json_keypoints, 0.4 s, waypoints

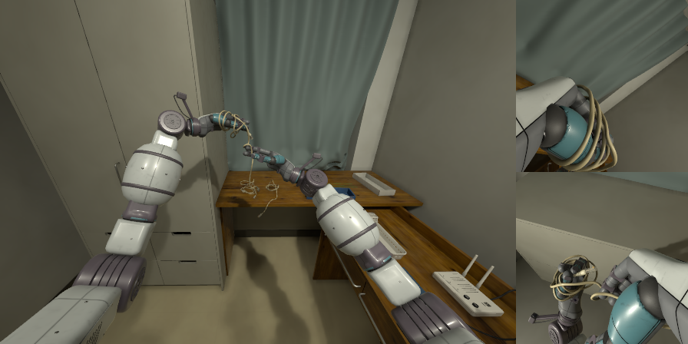R 793 20 586, -31 87 38, 94 34 0, 61, tips 21 17 153, 29 98 155, 6 98 155. L 854 51 681, -9 -99 -12, -100 9 0, 0, tips 14 -49 153, 30 -60 154, 5 -63 154. Base. Head 0 23. Camera 179 0 769, 92 0 -39, 0 -100 0
{"right": {"points": [830.6, -84.6, 541.1, 755.0, 6.2, 586.5, 830.7, 33.6, 586.2], "thumb": [21.0, 17.3, 153.2], "index": [29.0, 98.5, 154.8], "middle": [5.7, 98.1, 154.5]}, "left": {"points": [864.3, 169.4, 696.1, 843.8, 51.7, 681.1, 863.7, 49.9, 681.1], "thumb": [14.2, -49.1, 153.3], "index": [30.5, -60.1, 154.1], "middle": [5.4, -62.5, 154.1]}, "base": [0.0, 0.0, 0.000], "head": [-0.001, 0.398]}

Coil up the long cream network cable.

{"right": {"points": [821.4, -115.6, 527.3, 746.2, -27.4, 578.3, 822.0, 0.3, 578.3], "thumb": [21.0, 17.4, 153.2], "index": [29.4, 98.3, 155.0]}, "left": {"points": [864.4, 169.3, 696.0, 843.9, 51.6, 681.0, 863.8, 49.8, 681.1], "thumb": [22.3, -65.7, 148.2], "index": [29.5, -52.3, 151.1], "middle": [5.9, -58.2, 152.1]}}
